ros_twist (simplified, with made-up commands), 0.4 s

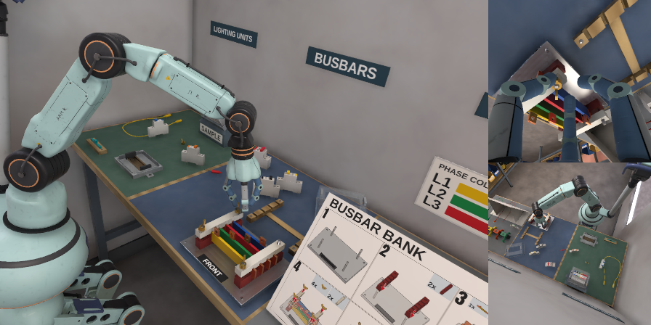R 363 -408 97, 4 -14 -99, 35 -93 14, 31, tips 0 -28 148, 18 10 147, -18 11 146. Base. Camera -172 -923 654, 61 61 -50, 74 -66 9

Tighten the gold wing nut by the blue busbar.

twist: {linear: {x: -0.010, y: -0.010, z: 0.000}, angular: {x: 0.00, y: -0.02, z: -0.72}}
gripper: {position: 0.015}
thumb: {thumb_x: 0.000, thumb_y: 0.013, thumb_z: -0.005}
index: {index_x: 0.000, index_y: 0.000, index_z: 0.000}
middle: {middle_x: 0.000, middle_y: 0.000, middle_z: 0.000}
cmd_vel: {linear: {x: 0.000, y: 0.000}, angular: {z: 0.000}}
